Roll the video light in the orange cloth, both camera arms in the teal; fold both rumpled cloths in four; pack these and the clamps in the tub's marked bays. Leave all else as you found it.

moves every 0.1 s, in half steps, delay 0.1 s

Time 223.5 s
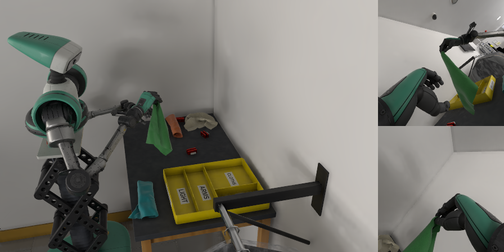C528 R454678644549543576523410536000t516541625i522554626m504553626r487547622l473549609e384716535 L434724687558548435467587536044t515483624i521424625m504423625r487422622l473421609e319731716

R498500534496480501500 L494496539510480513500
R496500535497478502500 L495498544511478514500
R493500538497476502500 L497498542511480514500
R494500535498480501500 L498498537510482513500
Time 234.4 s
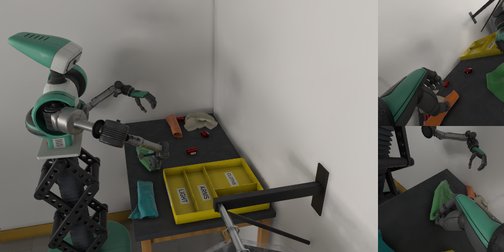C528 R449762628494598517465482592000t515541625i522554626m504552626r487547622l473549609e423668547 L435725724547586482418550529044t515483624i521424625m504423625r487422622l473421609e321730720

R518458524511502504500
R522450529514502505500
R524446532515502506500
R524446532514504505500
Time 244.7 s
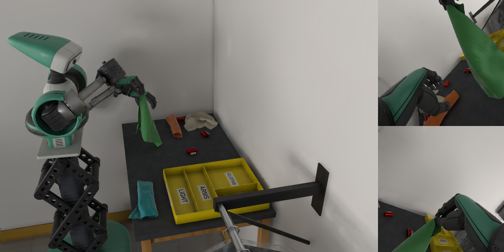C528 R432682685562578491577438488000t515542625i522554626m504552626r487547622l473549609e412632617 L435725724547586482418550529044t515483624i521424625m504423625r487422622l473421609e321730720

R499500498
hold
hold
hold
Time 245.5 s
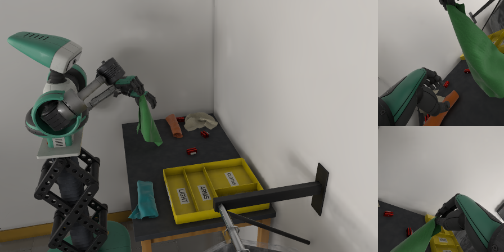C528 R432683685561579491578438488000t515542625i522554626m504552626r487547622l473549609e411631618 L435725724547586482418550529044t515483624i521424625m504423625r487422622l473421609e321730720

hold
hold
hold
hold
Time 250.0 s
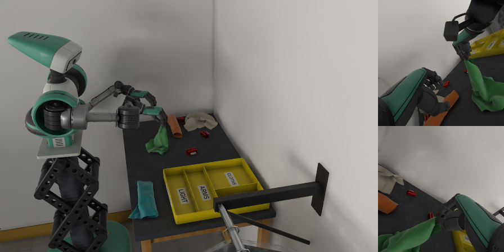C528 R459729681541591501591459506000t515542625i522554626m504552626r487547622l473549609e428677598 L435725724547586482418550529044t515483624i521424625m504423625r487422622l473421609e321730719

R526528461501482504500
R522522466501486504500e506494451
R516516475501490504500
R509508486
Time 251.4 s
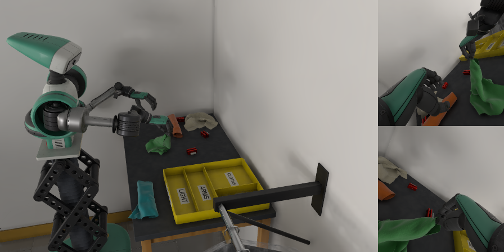C528 R466735668536593506591463518000t515542625i522554626m504552626r487547622l473549609e432676576 L436726718547586481419551528044t515483624i521424625m504423625r487422622l473421609e322730712

B500477500
hold
hold
hold
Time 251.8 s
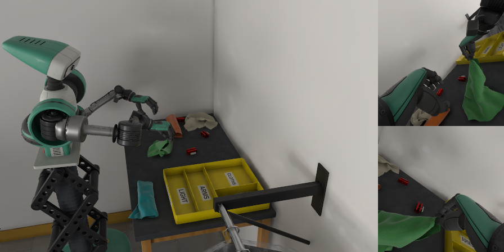C528 R469735653536593508591463517000t515542625i522554626m504552626r487547622l473549609e434676565 L439725704547587483418550529044t515483624i521424625m504423625r487422622l473421609e324730702

R500500503
hold
hold
hold
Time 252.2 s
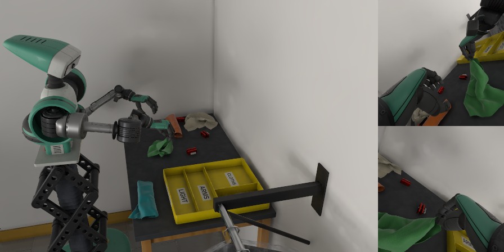C528 R468735657536593507591463518000t515542625i522554626m504552626r487547622l473549609e433676566 L438725707547586482418550529044t515483624i521424625m504423625r487422622l473421609e324730703

hold
hold
hold
hold
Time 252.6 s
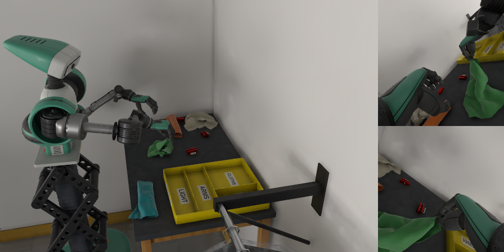C528 R468735656536593507591463518000t515542625i522554626m504552626r487547622l473549609e433676566 L438725707547586482418550529044t515483624i521424625m504423625r487422622l473421609e324730702

R505502496500494500500 L499502488501494504500t500497500i500501500m500503500r500502500l500503500
R508506497500486500500 L497506482500486507500t500494500i500504500m500505500r500505500l500505500
R510508497502478499500 L496510475501478512500m500505500r500505500l500505500
R512510496502472499500 L496512468502474513500t500495500i500504500m500505500r500505500l500504500
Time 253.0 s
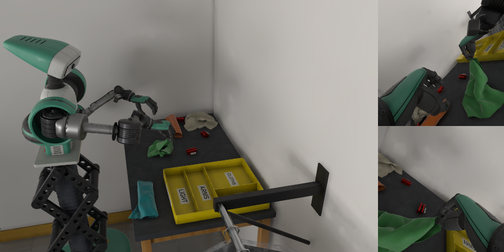C528 R469736656536593508590463522000t515542625i522554626m504552626r487547622l473549610e434676564 L438726705545588484416548525040t515480624i521425625m504426625r487424622l473424609e323730701

R515512494502470499500 L496516465502474513500i500504500m500503500r500504500
R516512495502470499500 L498518464502474513500t500496499i500502500
R515514496502470499500e499490468 L498522464502472513500t500499500
R515514496500470500500 L498522464504472515500t500497499i500501500m500501499
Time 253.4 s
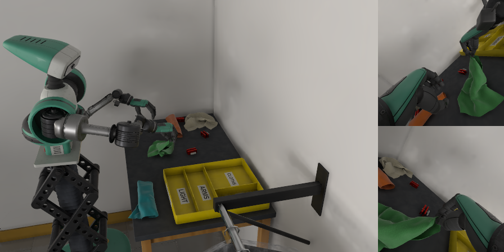C528 R472738656535593515585462536000t515542625i522554626m504552626r487547622l473549609e433676557 L437729700540591492410541512030t515476624i521430625m504431625r487430622l473427609e322732695

R514512495500472500500 L501524464502472516500t500502501m500500499e511512464
R514512495502472499500 L504524465504472515500m500499500e514506479
R514514495503470500500 L505526464502472513500m500499501e516508478
R512516496503470500500 L505528464501474514500e523510480
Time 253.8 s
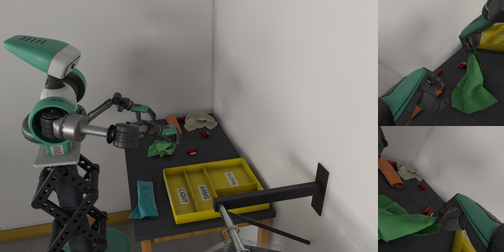C528 R475740655531592522574461555000t515542625i522554626m504552626r487547622l473549610e433674551 L437734692530595501405530491029t515475625i521431625m504431625r487430622l473428609e324735687

R514514495502470499500 L506530465499476516500e527508490
R512514496502470499500 L508532464496478515500e530504500
R514514495502470499500 L508536464495478516500e531504504
R514516495503468500500 L510540463495478516500e534504505
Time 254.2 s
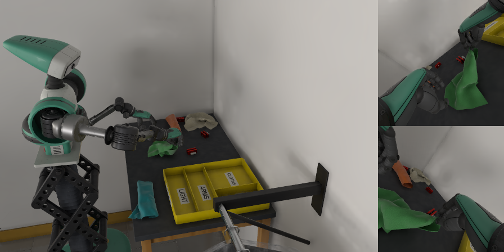C528 R477744655526592530561461569000t515542625i522554626m504552626r487547622l473549609e432674548 L437741685520598504405521475030t515476625i521431625m504430626r487430622l473428609e329736685

R511516494503468500500 L508542461495478516500e536504501
R511516494500470500500 L508546461494478515500e536504501
R508516494500472500500 L508544464495480514500e535502504
R509512496502474499500 L509540468495482514500e535500506
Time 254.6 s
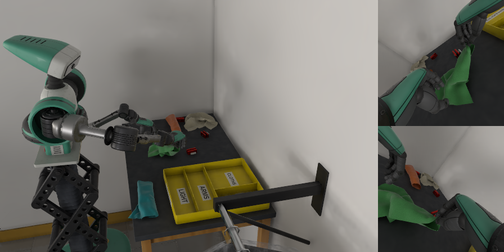C528 R480747654519592535544460580000t515542625i522554626m504552626r487547622l473549610e432674548 L439749677508600503409509459030t515476625i521431625m504430626r487430622l473428609e336737685

R508510497502478499500 L508532474496484511500e530498507
R505508496500484500500 L504526479496488508500e521500502
L502514489
L501504494
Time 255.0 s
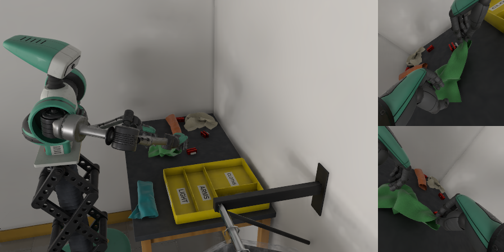C528 R481750653514591538531460586000t515542625i522554626m504552626r487547622l473549609e432675550 L440757671500600500414501449030t515476625i521431625m504430626r487430622l473428609e343737686

hold
hold
hold
L502512499500492500500e503498508
R500500500 L505524496500486500500e510496513
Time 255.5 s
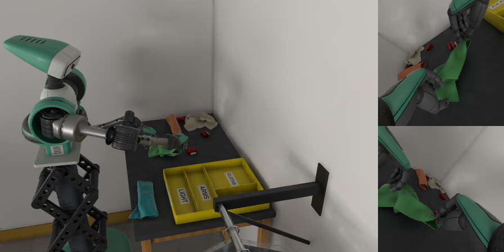C528 R481750653513592538530460586000t515542625i522554626m504552626r487547622l473549609e432675550 L440757670500600500414500449030t515476625i521431625m504430626r487430622l473428609e343737686

L506532495500482500500e511498504
L506530495500482500500e508502491
L506530495500482500500e511502494
L505528496502482499500e515498506
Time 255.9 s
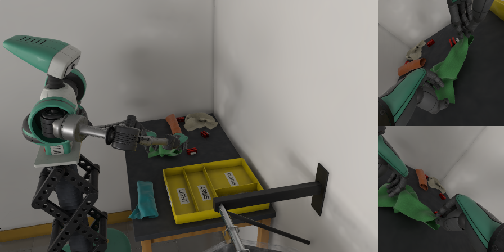C528 R481750653513592538530460586000t515542625i522554626m504552626r487547622l473549609e432675550 L441763669500600500420500440030t515476625i521431625m504430626r487430622l473428609e345737686

L503518498e510498510
hold
hold
hold
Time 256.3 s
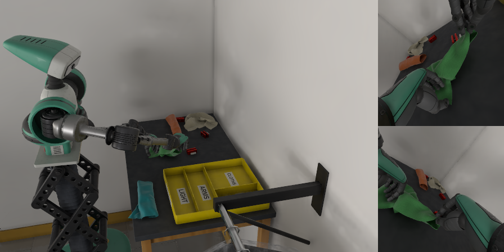C528 R481750653513592538530460586000t515542625i522554626m504552626r487547622l473549609e432675550 L442767669500600500425500433030t515476625i521431625m504430626r487430622l473428609e347736687

L500502500i500499501
hold
L500504500
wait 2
L498504501
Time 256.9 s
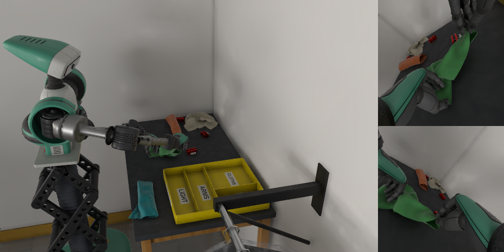C528 R481750653513592538530460586000t515542625i522554626m504552626r487547622l473549609e432675550 L442767669501600500425501434030t515476625i521431626m504431626r487430622l473428609e347736687

hold
hold
Lm500500499
L497506500502500499500i500498500
L497506500505500496500
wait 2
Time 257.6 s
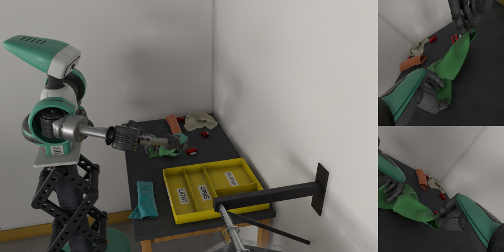C528 R481750653513592538530460586000t515542625i522554626m504552626r487547622l473549609e432675550 L442767669503600502425504434030t515476625i521431625m504431625r487430622l473428609e346737687

hold
Lt500499499i501498500
hold
Lm500500501
L500504500i500498501
Lt500497499i499500500r500504500l500505500
Lt500492499i499503500m500501500
Lt501486497i499506499m500503499r500504500
Lt501486497i500507499m500504499l500502500
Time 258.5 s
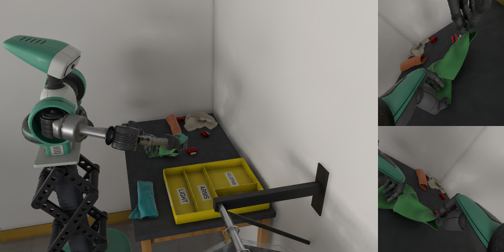C528 R481750653513591538530460586000t515542625i522554626m504552626r487547622l473549609e432675550 L442767669503600503425504434026t515472623i521431625m504431625r487433622l473431609e346737687

L500504500498500501500t501489497i500507499m500504499r500502500l500503500
Li500506499m500504499r500503500l500503500
Lt500496499i500505499m500503499r500503500l500503500
L500500500500500500500t498511504i500497501m500499501
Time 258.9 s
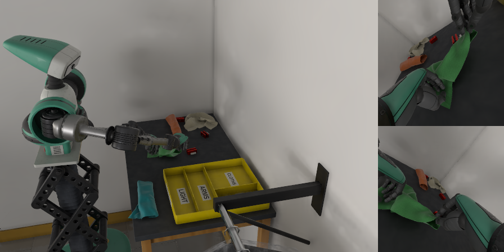C528 R481750653513592538530460586000t515542625i522554626m504553626r487547622l473549609e432675550 L442767669503600502425503433005t517458620i521439624m504436624r487436622l473435609e346737687

Lt498509505i500499502m500501502r500505500l500505500
Lt499506504m500502502r500505500
Lt500499501i500501501m500504501r500505500l500505500
Lt500495500i500503501m500505500r500506500l500505500
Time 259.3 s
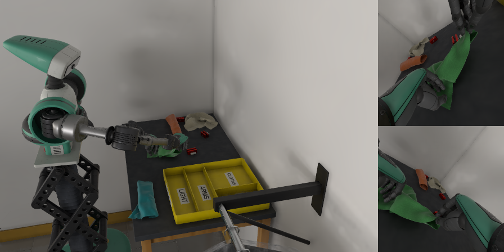C528 R481750653513592538530460586000t515542625i522554626m504552626r487547622l473549610e432675550 L442767669503600502426504433012t515466624i521440625m504438625r487441622l473439609e346737687

Lt500494500i500504501m500506500r500505500l500505500
Li500505500m500506500r500506500l500505500
Lt500495500i500507500m500506500r500506500l500505500
Lt500494500i500507500m500506500r500505500l500505500
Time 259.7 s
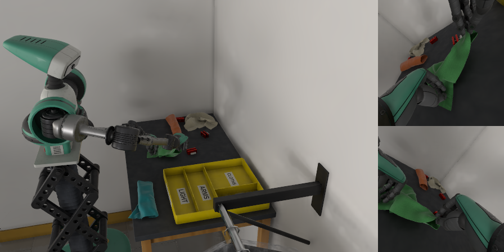C528 R481750653513592538530460586000t515542625i522554626m504552626r487547622l473549610e432675550 L442767669503600502426504433001t515460625i521444626m504444626r487448622l473445609e346736687

Li500507499m500506500l500504500
Lt500495499i500506498m500506499
Lt501491497i500509497
Lt502482494i499511496m500505498
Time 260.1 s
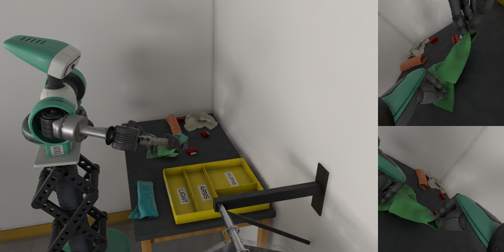C528 R481750653513592538530460586000t515542625i522554626m504552626r487547622l473549609e432675550 L442767669503600502426504433000t514458626i521449626m504451626r487453622l473451609e346737687

Lt503476491i498512495m501505497
Lt503477492
L500498500t503485494i500507497m500501498r500496500l499497500
L500492500500498500500t502501499i501493501m499490501r500488501l498489501
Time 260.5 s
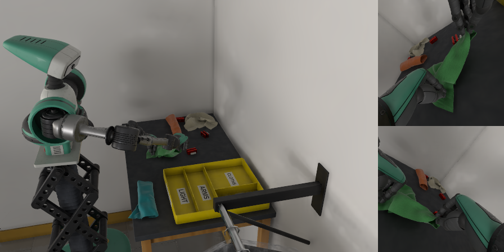C528 R481750653513592538530460586000t515542625i522554626m504553626r487547622l473549609e432675550 L442767669503600502425504433000t513457625i519449626m505452625r487453622l473451609e346737687

L499488498500496500500t501515499i501490499m500484500r500479502l499482501
L499486498500494500500t501519500i500485500m500487500r500486500l500486500
L498488497500494503500t500515500i500488500m500489500r501492499l501493499
L496492495500492503500t500507500r500497498l501495499
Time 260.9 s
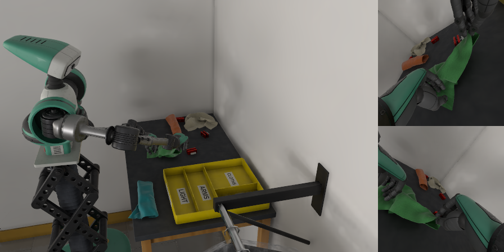C528 R481750653513592538530460586000t515542625i522554626m504552626r487547622l473549609e432675550 L442765669503600502427504432014t515467625i521440625m504438625r487435623l472435610e346737686

L491496492500492500500
L490498490500492500500e504500502
L490498490500492500500r500499500e507498510
L494498492500494500500e510496513
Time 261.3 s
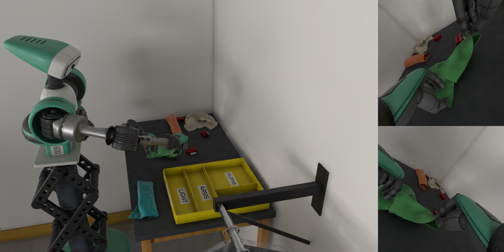C528 R481750653513592538530460586000t515542625i522554626m504552626r487547622l473549609e432675550 L440764667502600502431503427027t515474624i521433626m504432626r487432621l473430609e347737685

L495500494e505498506
Le502498503
hold
hold
hold
